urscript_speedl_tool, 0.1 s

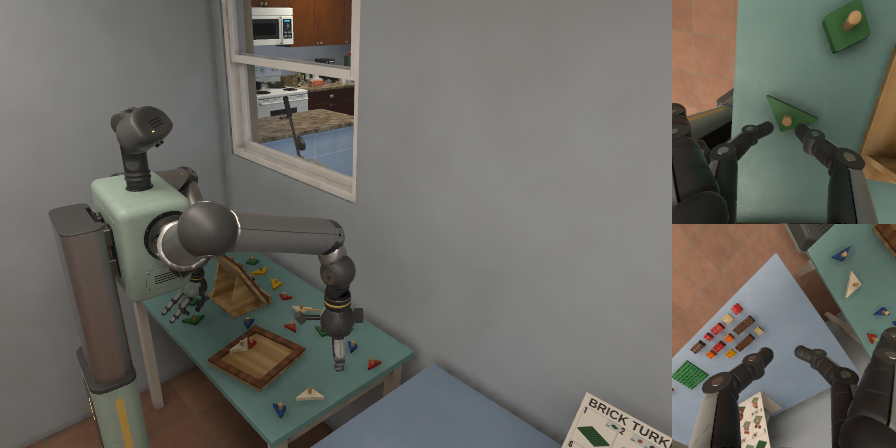R 9 747 908, 0 100 -1, -11 1 99, 24, tips 0 -21 145, 23 103 129, 0 20 147, -23 103 129. L -528 1033 1527, -20 98 7, 70 9 71, 24, tips 0 22 145, 23 -103 129, 0 -20 147, -23 -96 134. Base. Camera 1091, 0 41 91, 100 -1 0

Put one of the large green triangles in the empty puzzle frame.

speedl(in_tool([0.000, 0.000, 0.000, 0.00, 0.00, 0.00]), a=5) # right
rq_move(206) # right
set_thumb([0.000, 0.000, 0.000]) # right
set_index([0.000, 0.000, 0.000]) # right
set_middle([0.000, 0.000, 0.000]) # right
set_ring([0.000, 0.000, 0.000]) # right
speedl(in_tool([-0.004, 0.012, 0.049, 0.00, 0.00, 0.00]), a=5) # left
rq_move(205) # left
set_thumb([0.000, 0.000, 0.000]) # left
set_index([0.000, 0.000, 0.000]) # left
set_middle([0.000, 0.000, 0.000]) # left
set_ring([0.000, 0.000, 0.000]) # left
set_base([0.000, 0.000, 0.00])
